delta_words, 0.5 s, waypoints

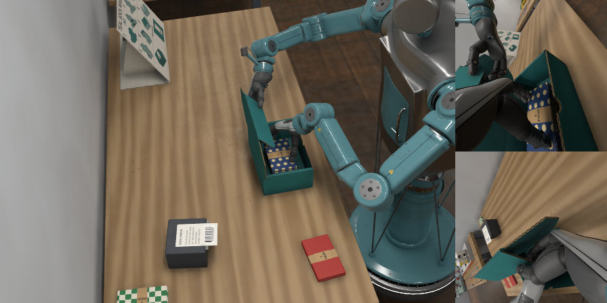R 24 1161 1339, 17 -1 -98, -41 91 -8, 15, tips 25 31 123, 21 60 124, 5 63 124. L 82 1274 1267, -23 95 -19, 66 1 -75, 84, tips 14 2 125, 20 -97 125, 4 -97 125. Base. Camera 2119, -5 71 71, 100 7 0

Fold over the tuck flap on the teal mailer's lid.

R right 9 up 9 away 2 tipaway 3 tipright 15 open 50t485471499i500522502m500520502 L down 6 near 1 tipright 1 close 1t502499500i501501500m500501500 B500500500
